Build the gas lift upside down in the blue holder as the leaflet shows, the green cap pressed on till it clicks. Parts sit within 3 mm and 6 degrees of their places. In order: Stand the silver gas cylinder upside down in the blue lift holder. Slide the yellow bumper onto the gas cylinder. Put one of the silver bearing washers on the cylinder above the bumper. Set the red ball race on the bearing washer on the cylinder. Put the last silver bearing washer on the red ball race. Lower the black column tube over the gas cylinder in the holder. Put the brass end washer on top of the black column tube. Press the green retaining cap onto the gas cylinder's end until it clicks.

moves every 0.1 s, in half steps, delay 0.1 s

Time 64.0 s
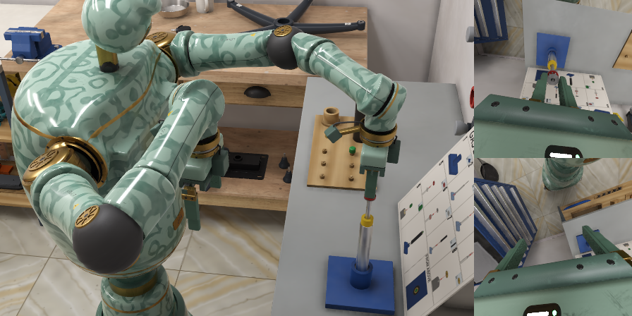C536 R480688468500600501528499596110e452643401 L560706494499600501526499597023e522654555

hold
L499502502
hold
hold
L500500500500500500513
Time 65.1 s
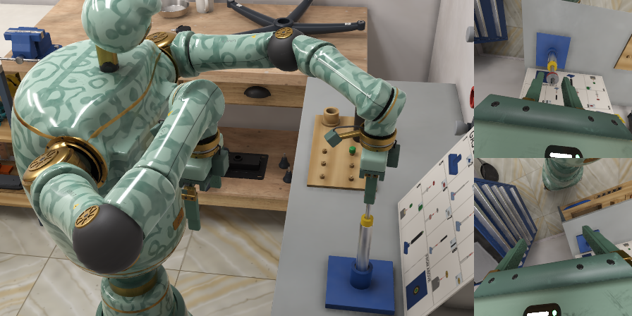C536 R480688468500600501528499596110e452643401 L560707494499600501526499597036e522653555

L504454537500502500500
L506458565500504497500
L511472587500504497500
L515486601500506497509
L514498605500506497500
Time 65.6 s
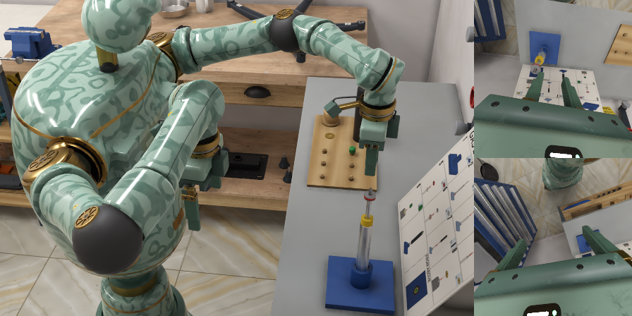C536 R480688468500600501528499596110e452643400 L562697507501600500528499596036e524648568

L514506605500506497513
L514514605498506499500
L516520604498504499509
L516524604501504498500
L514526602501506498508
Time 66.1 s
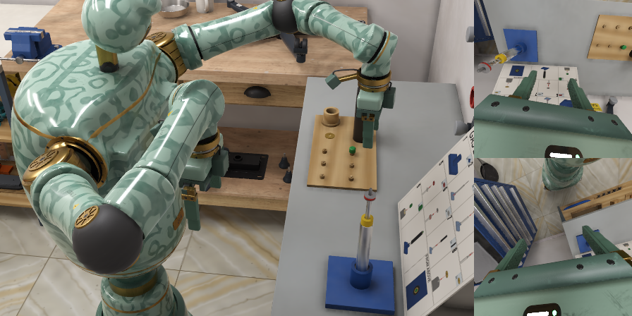C536 R480688468500600501528499596110e452643400 L567700538504600498534500594062e524652600

L515526601
L515526601500504497500
L515524601500506497500
L515522601498506499500
L514524602498504499500
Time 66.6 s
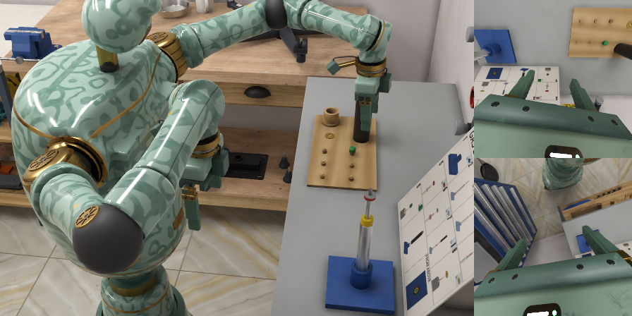C536 R480688468500600501528499596110e452643400 L572707566506600498539500592070e517659620

L514522602500504497500
L514522602500504497500
L515522601500504497500e470512540
L515520601500506497500
L514522602500506497500
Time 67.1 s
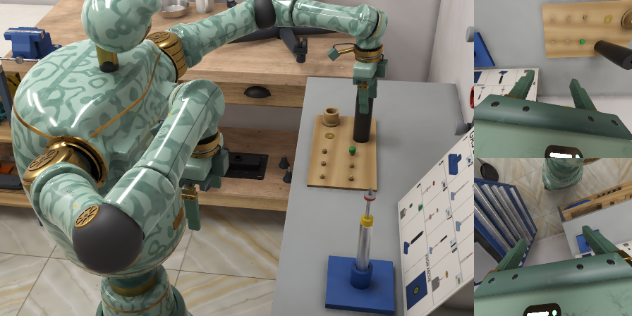C536 R480688468500600501528499596110e452643400 L576713591508600496542500591070e510664631

L515524601500504497500
L515524601500504497500
L515524598500506497500
L514526597500506497500
L511524587500504497500
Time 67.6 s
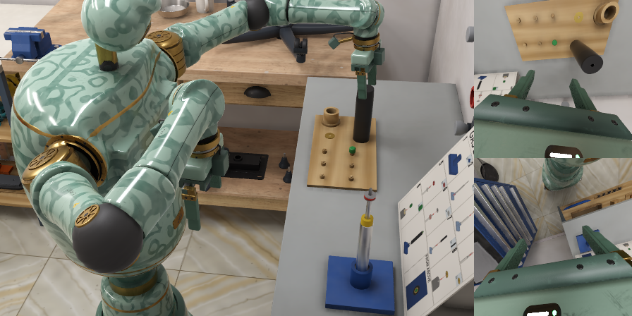C536 R480688468500600501528499596110e452643400 L581720621510599494547500588070e504669637

L510520573500502497500
L510514554500502497500
L507510539
L503504521
hold
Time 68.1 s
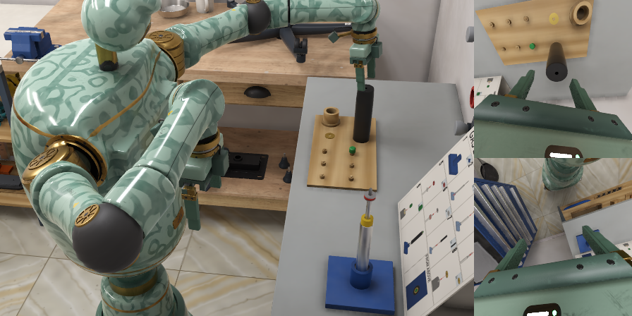C536 R480688468500600501528499596110e452643400 L584725637512599493549500587070e505670636

hold
hold
L500510500
L501522498500502500500
L501532498
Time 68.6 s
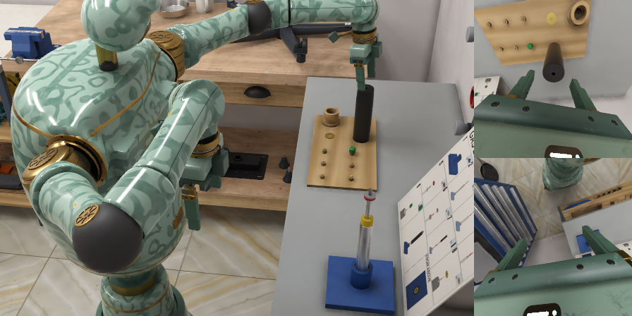C536 R480688468500600501528499596110e452643400 L584727638512599493549500587070e505671636

L501538498
L500542500
L500542500
L500536500
L500530500
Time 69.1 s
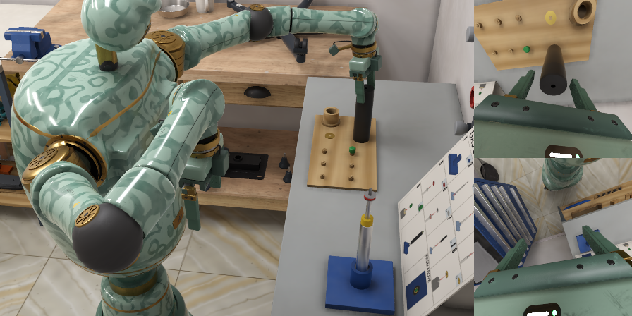C536 R480688468500600501528499596110e452643400 L584737638512599493550500587070e506676634

L498524499
L498516499
L500508500
hold
hold
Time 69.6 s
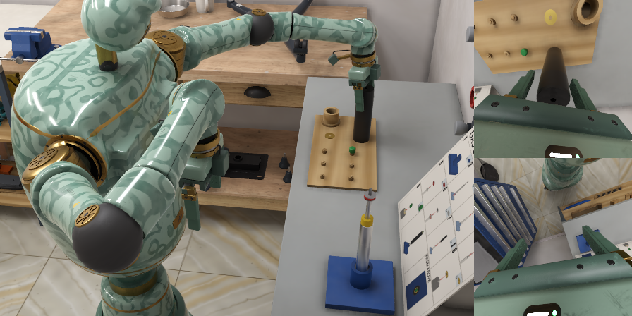C536 R480688468500600501528499596110e452643400 L584742637512599493550500587070e507677634

L497498500498500499460
L497498500498500499460
L499498502500500500460
L500500500500500500490
L500498500500500500490
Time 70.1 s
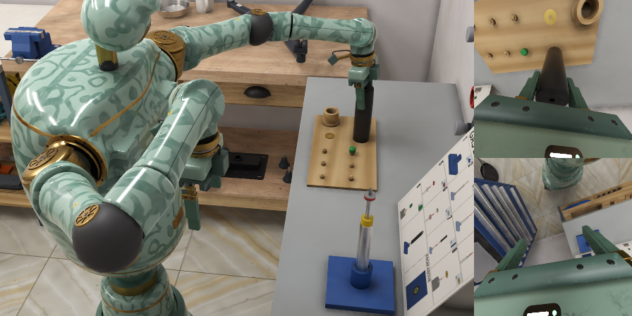C536 R480688468500600501528499596110e452643400 L584742638512599493550500587049e506677634

L500488500501500498490e502488504
L500478500
L498468499500500500500
L497466497
L498476499
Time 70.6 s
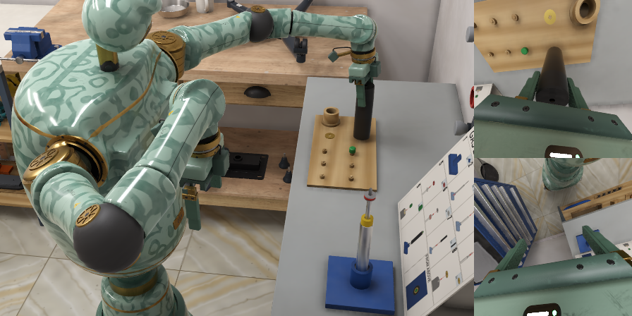C536 R480688468500600501528499596110e452643401 L584739638512599493550500587050e506675635

hold
hold
hold
L497484482
L492470462
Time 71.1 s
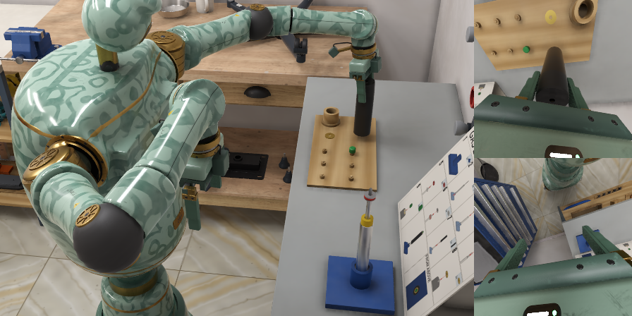C536 R480688468500600501528499596110e452643401 L584736636512599493550500587050e506674635

L490458446
L489450434
L487442425
L486438419
L486436413
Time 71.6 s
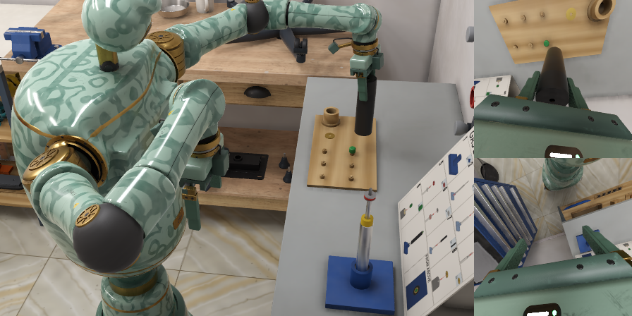C536 R480688468500600501528499596110e452643401 L581722618512599493550500587050e504669637

L487436412
L487438412
L486442410e519472480
L484444409e522466477
L485442408
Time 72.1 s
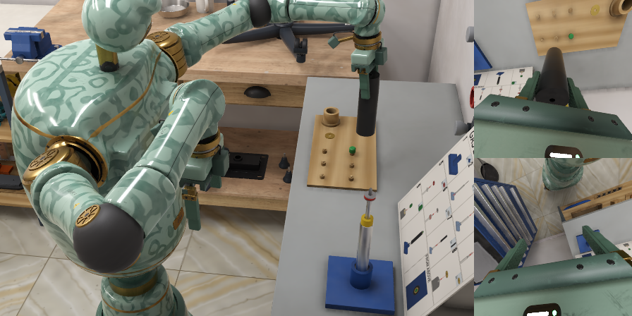C536 R480688468500600501528499596110e452643401 L577707594512599493550500587050e508662633

L485444408
L485448408
L485448408
L484448406
L484450406
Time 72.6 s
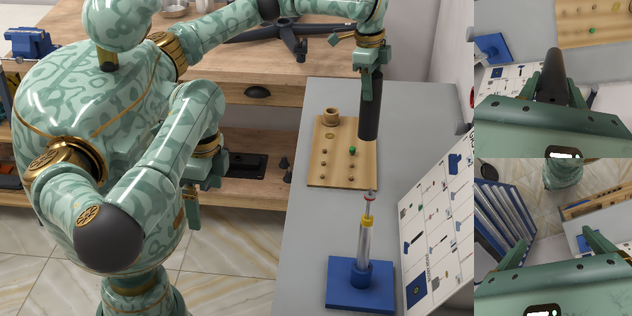C536 R480688468500600501528499596110e452643401 L573693569511599493550500587050e515654621

L485450408
L484450409
L484450409498500499500
L485450408
L485450408
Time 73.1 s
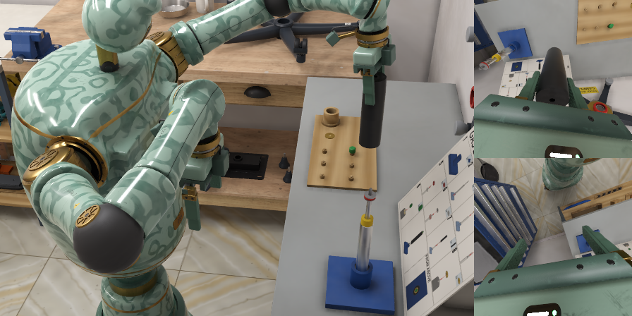C536 R480688468500600501528499596110e452643401 L569681544511599493550501587050e520644603

L483450408
L483452408
L484454406
L484458406
L482466405
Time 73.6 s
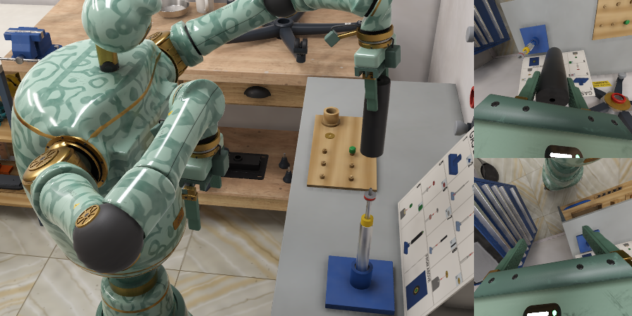C536 R480688468500600501528499596110e452643401 L565669518511599493550501587050e520634579

L484476406
L485488415
L486500426
L490506446
L494510464e496518461
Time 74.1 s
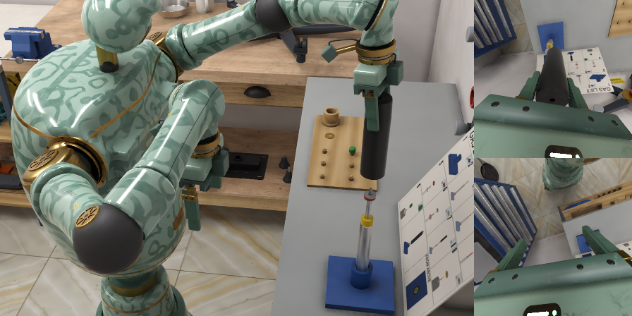C536 R480688467500600501528499596110e452643401 L561667496511599493550501587050e516634557

L497506482
hold
hold
hold
hold
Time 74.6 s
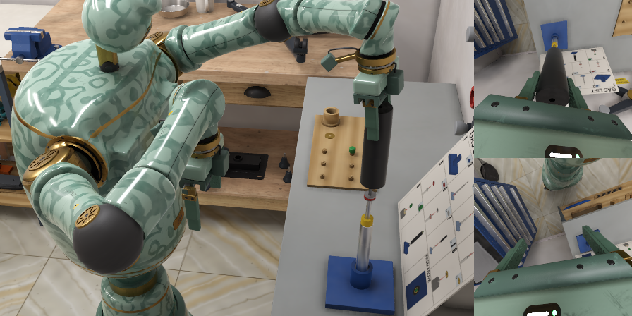C536 R480688468500600501528499596110e452643401 L561668494511599493550501587050e516636554

hold
hold
L497496503
hold
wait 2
L497510500499500502500
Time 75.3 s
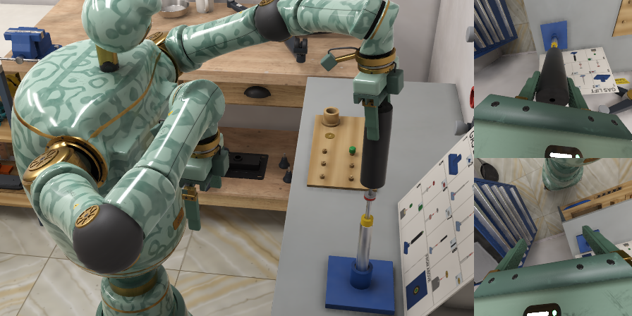C536 R480688468500600501528499596110e452643401 L561668494511599493550501587050e516636555

L497522500500500503500
L497526500
L497528500
L497536500
L499542502
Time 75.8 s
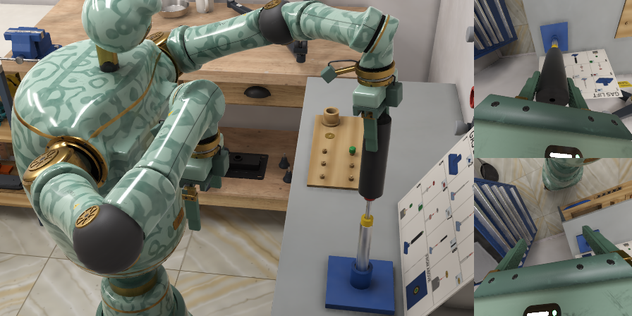C536 R480688468500600501528499596110e452643401 L561675494510599493550501587050e518639557

L499552502
L499562502
L499570502
L497572500
L497572500
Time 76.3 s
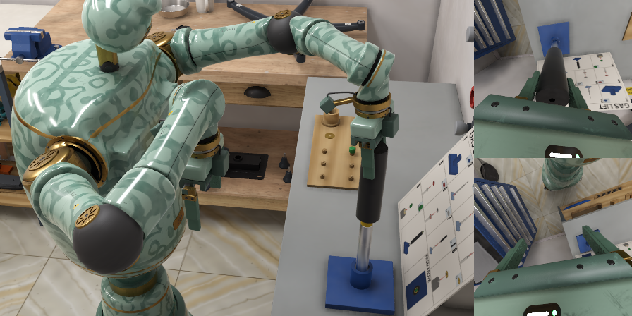C536 R480688468500600501528499596110e452643401 L561693494510599493550501587050e522647561

L499570502
L499562502
L499552502
L499540502
L497530500
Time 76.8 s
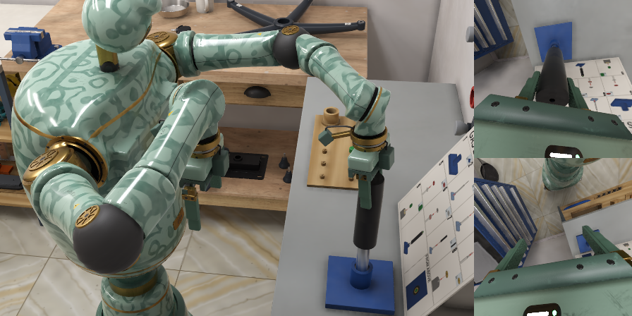C536 R480688468500600501528499596110e452643401 L561712494510599493550501587050e526659564

L497520500
L499514502
L499512502
L497510500
L497508500
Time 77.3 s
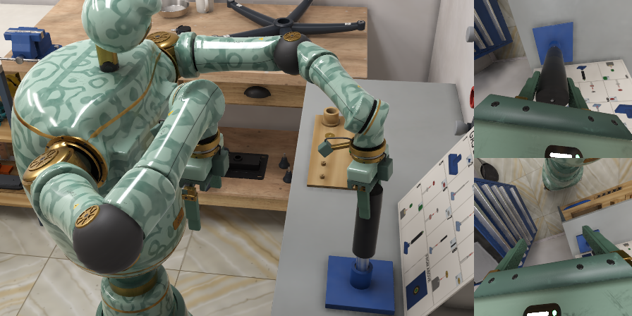C536 R480688468500600501528499596110e452643401 L561717494510599493550501587050e526662564

L499508502
L499506502
L497504500
hold
hold
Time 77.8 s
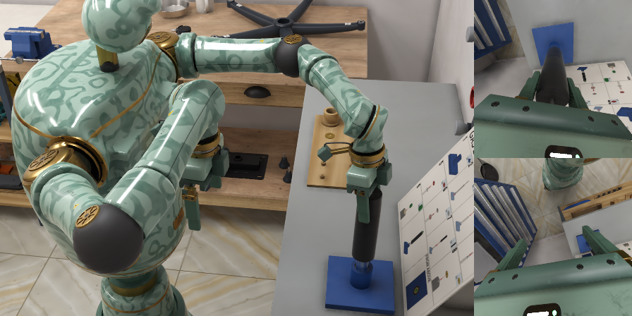C536 R480688468500600501528499596110e452643401 L560719494510599493550501587050e526663564

hold
L500498500500500500518
hold
L499498502
hold
L499488502
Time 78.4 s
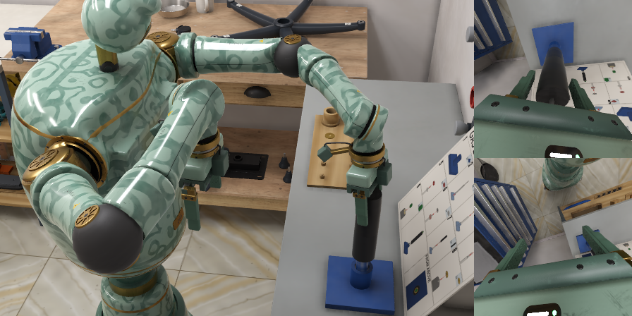C536 R480688468500600501528499596110e452643401 L561719494510599493550501587068e526663564

L497466500
L482466509
L460488524502502501500
L448520545502504504500
L449546565502504504500
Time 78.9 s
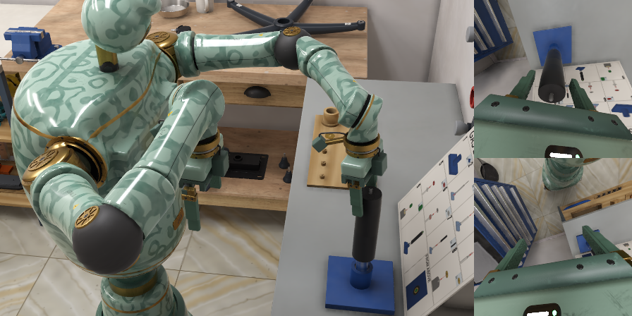C536 R480688467500600501528499596110e452643400 L555715497510599493551501586068e527660571

L462556580502502504496
L476552592502502504500
L490544600502500504494
L502538605
L509534606503500503494
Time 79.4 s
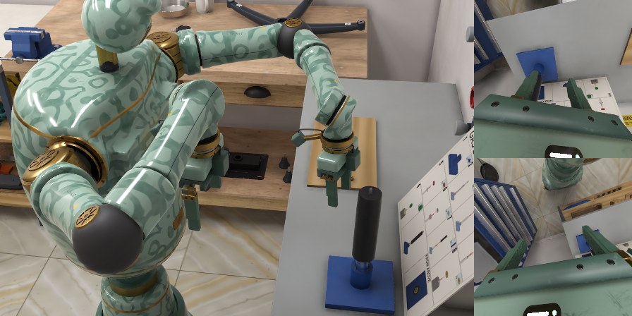C536 R480688468500600501528499596110e452643400 L548728521507600494552502585058e526666596

L512530605503500503500
L513526604503500503494
L513526604
L514528602502498501500
L513530604502498501500
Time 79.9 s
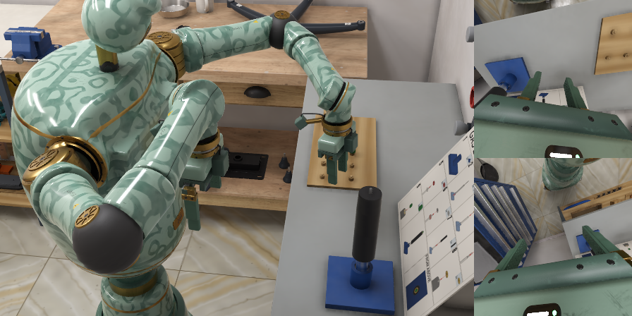C536 R480688468500600501528499596110e452643400 L552736549506600495552501585046e518671619

L510530604
L509532603503500503500
L506532603
L504534602502498501500
L504536602502498501500
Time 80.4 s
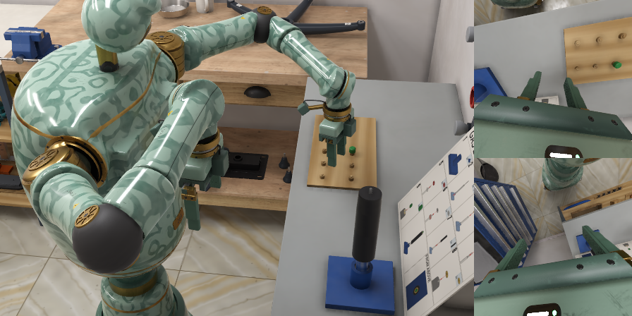C536 R480688468500600501528499596110e452643400 L555745578504600497552501586046e506675635

L504536602503500503500
L504536602503500503500
L505534600e468498526
L507534602502498501500
L507532602
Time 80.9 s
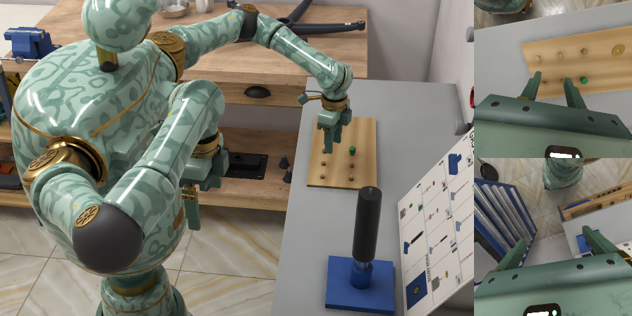C536 R480688468500600501528499596110e452643400 L557755606502600498551501586046e497676643

L507532602502500501500
L510532601502500501500
L508530594502500501500
L505526582502500501500
L505520566
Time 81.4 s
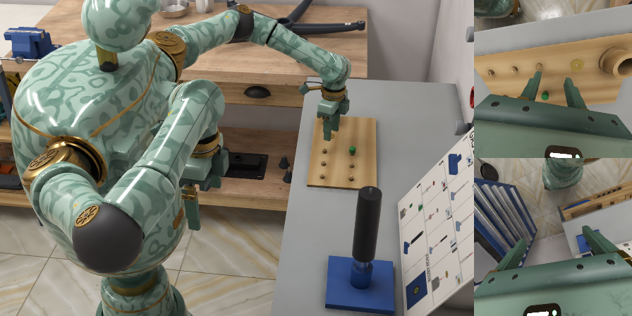C536 R480688468500600501528499596110e452643400 L559764633501600499551501586046e494679644

L505516551502498501500
L503510531
L501504514
hold
hold
